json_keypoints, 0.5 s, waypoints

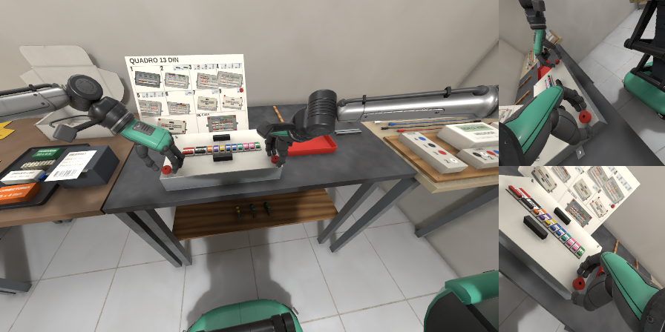R 497 -156 82, -1 0 -100, 99 17 -1, 37, tips 15 21 124, 24 73 125, 6 73 125, -10 40 66, -21 39 60. L 497 164 82, -2 2 -100, 14 99 1, 37, tips 15 -21 124, 24 -73 125, 7 -73 125, -10 -40 66, -21 -39 60. Base. Head -9 38. Camera 144 -13 425, 69 -12 -72, -15 -99 2
{"right": {"points": [498.2, -155.4, 201.7, 468.9, -160.6, 82.0, 525.0, -151.1, 81.4], "thumb": [14.8, 20.9, 124.2], "index": [23.7, 72.6, 125.0], "middle": [6.1, 73.0, 124.7], "ring": [-9.7, 40.1, 65.9], "little": [-21.0, 38.7, 59.8]}, "left": {"points": [499.0, 162.5, 201.9, 501.0, 192.6, 82.3, 493.2, 136.1, 81.5], "thumb": [14.6, -21.0, 124.1], "index": [23.6, -72.8, 124.8], "middle": [6.5, -73.3, 124.8], "ring": [-9.9, -40.4, 65.8], "little": [-21.4, -39.0, 59.7]}, "base": [0.0, 0.0, 0.000], "head": [-0.155, 0.665]}

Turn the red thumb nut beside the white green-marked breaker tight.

{"right": {"points": [499.8, -156.4, 202.0, 483.3, -180.0, 82.1, 515.0, -132.8, 81.9], "thumb": [14.9, 21.5, 124.2], "index": [23.6, 72.7, 124.9], "middle": [6.1, 73.1, 124.7], "ring": [-9.8, 39.6, 65.5], "little": [-20.7, 38.6, 59.9]}, "left": {"points": [498.7, 163.2, 202.7, 478.6, 185.0, 82.9, 516.2, 142.3, 82.4], "thumb": [14.8, -21.6, 124.2], "little": [-21.1, -39.1, 59.8]}, "base": [-0.1, 0.0, 0.000], "head": [-0.154, 0.664]}
